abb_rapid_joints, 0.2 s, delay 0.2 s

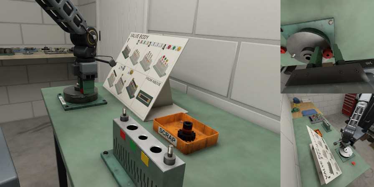R joints -23 23 107 0 50 -150, 459 170 65, -1 -1 -100, -11 -99 1, 34. Torso joints 467. Camera 154 -492 297, 62 72 -33, 77 -64 4
MoveAbsJ [-23.2,23.1,107.5,-0.5,49.9,-149.9], vmax, fine, tool0;
g_MoveTo 33.9;
Set_torso [466.8];

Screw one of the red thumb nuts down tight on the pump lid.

MoveAbsJ [-23.4,23.1,107.4,-0.3,49.8,-161.6], vmax, fine, tool0;
g_MoveTo 22.9;
